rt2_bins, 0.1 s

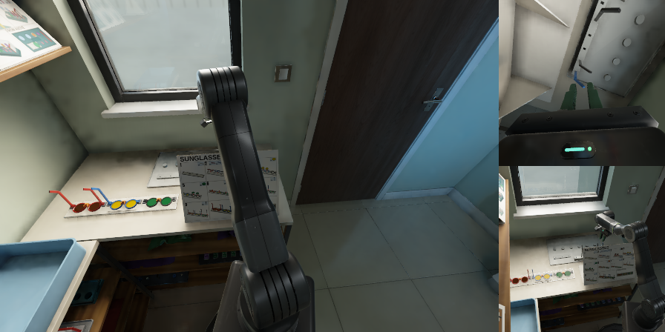R 638 296 208, -2 2 -100, 71 70 0, 20. Base. Head 12 42. Camera -86 20 781, 72 16 -67, 21 -98 0

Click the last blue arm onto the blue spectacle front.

0 127 127 126 127 128 166 208 128 128 128 128 128
